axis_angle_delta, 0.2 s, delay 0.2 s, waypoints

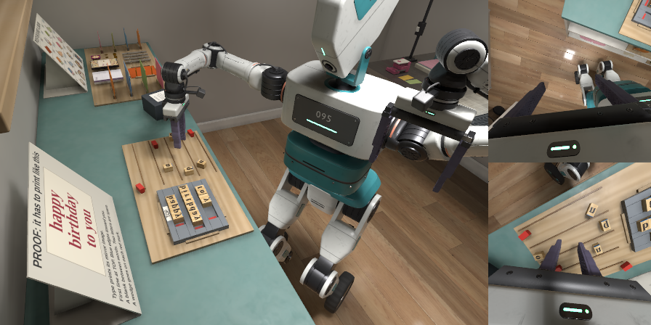R 314 -447 79, 1 1 -100, 87 50 1, 42. L 280 265 335, 0 0 -100, 0 -100 0, 128. Base. Camera 928 330 779, -61 -48 -63, -64 76 5

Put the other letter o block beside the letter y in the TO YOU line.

right position: -4.7 -10.0 -1.5; rotation: -0.01 0.02 1.00 22.3
left position: 0.0 0.0 0.0; rotation: 0.91 -0.42 -0.05 0.1
base: -0.1 0.0 0.0
